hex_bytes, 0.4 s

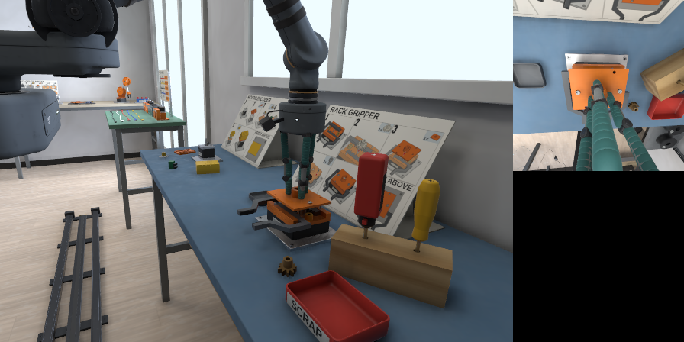R 101 249 691, 1 100 0, 94 -1 -34, 30. Base. Camera 1199, 0 29 96, 100 -2 0

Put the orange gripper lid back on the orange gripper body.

7FA80A85E800800800D5A800800800
